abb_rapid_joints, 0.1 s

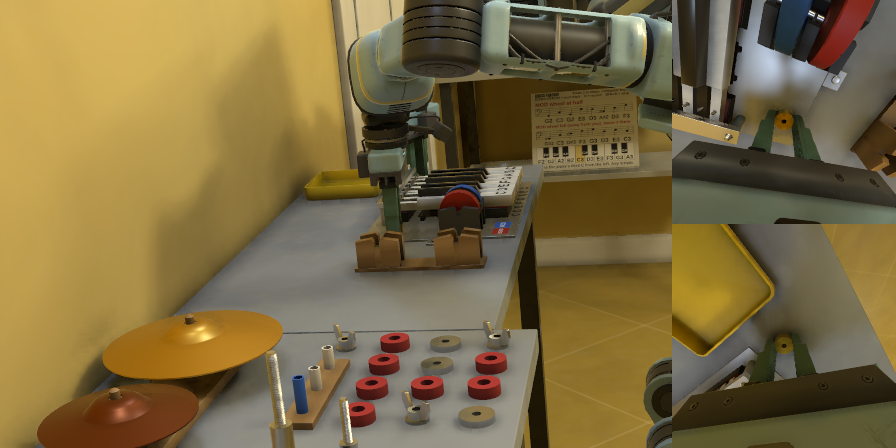R joints 132 39 -106 98 -85 79 -97, 543 -204 15, 1 0 -100, -43 -90 0, 23. L joints 141 29 -116 102 -78 70 74, 517 131 18, 2 0 -100, -12 99 0, 24. Torso joints 316. Base. Camera 146 1732 468, 27 -93 -26, -96 -25 -11
T_ROB_R: MoveAbsJ [131.8,39.4,-105.9,98.0,-85.1,78.8,-97.3], vmax, fine, tool0;
T_ROB_R: g_MoveTo 23.1;
T_ROB_L: MoveAbsJ [140.7,28.6,-116.5,101.5,-78.4,69.6,74.2], vmax, fine, tool0;
T_ROB_L: g_MoveTo 24.4;
Set_torso [316.2];
Set_base [0.0,0.0,0.0];

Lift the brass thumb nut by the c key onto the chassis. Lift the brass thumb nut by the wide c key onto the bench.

T_ROB_R: g_MoveTo 38.1;
T_ROB_L: g_MoveTo 38.4;
